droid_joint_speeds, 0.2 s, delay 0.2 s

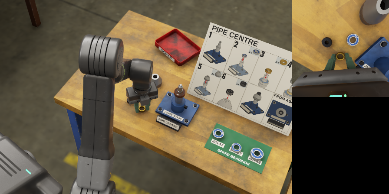R joints -16 39 97 0 45 -26, 508 60 14, -1 0 -100, 68 -74 0, 31. Torso joints 425. Base. Camera -270 -323 1266, 54 25 -81, 44 -90 1

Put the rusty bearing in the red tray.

[0.00, -0.09, 0.02, 0.02, 0.02, -0.02, 0.61, 0.000, 0.000, 0.000, 0.00]
